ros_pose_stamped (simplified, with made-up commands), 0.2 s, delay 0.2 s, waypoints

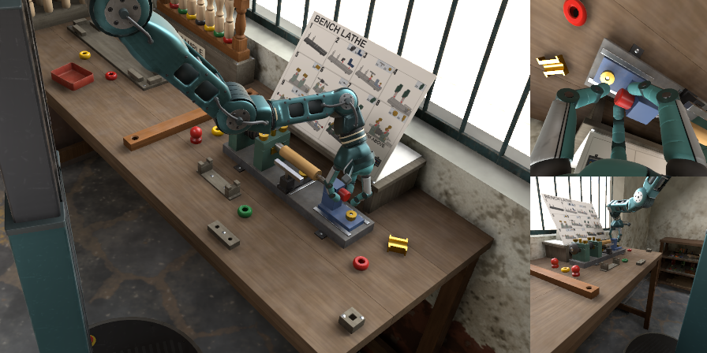R 589 -36 105, 0 0 -100, -40 92 0, 32, tips 0 -24 152, 22 12 153, -21 12 152. Base. Camera -12 -1047 1093, 27 72 -64, 95 -30 7
pose: {position: {x: 0.5892, y: -0.0365, z: 0.1045}, orientation: {x: 0.205, y: -0.979, z: 0.001, w: 0.001}}
gripper: {position: 0.0324}
thumb: {thumb_x: 0.0000, thumb_y: -0.0238, thumb_z: 0.1523}
index: {index_x: 0.0216, index_y: 0.0125, index_z: 0.1526}
middle: {middle_x: -0.0214, middle_y: 0.0123, middle_z: 0.1525}
base: {forward: 0.0000, left: 0.0000, turn_left: 0.000}

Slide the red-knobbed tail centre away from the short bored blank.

pose: {position: {x: 0.5893, y: -0.0365, z: 0.1046}, orientation: {x: 0.200, y: -0.980, z: -0.001, w: 0.001}}
gripper: {position: 0.0037}
thumb: {thumb_x: 0.0000, thumb_y: -0.0084, thumb_z: 0.1450}
index: {index_x: -0.0004, index_y: -0.0001, index_z: 0.1410}
middle: {middle_x: 0.0001, middle_y: -0.0002, middle_z: 0.1409}
base: {forward: -0.0006, left: 0.0000, turn_left: -0.001}
